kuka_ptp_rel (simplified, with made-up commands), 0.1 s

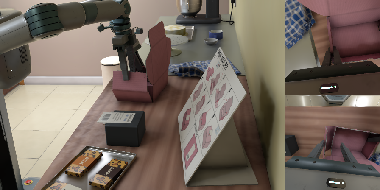R joints 110 19 -102 90 -75 83 -106, 641 -45 125, 8 1 -100, 11 99 2, 70. L joints 100 43 -103 116 -110 72 -110, 647 192 34, 42 -5 -91, -12 -99 0, 9. Torso joints 650. Base. Camera 1027 -1434 619, -22 90 -38, 98 21 -6

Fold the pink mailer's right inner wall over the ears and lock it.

R: PTP_REL {A1 -0.82, A2 4.66, A3 1.73, A4 2.28, A5 1.01, A6 -1.66, A7 -2.32}
L: GRIP(0.4)
